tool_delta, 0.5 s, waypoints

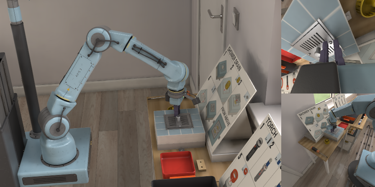R 97 989 1577, 0 100 1, 37 -1 93, 13. Base. Camera 1078, -3 49 87, 100 5 0

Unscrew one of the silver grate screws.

R498503500500499408487 B500500500
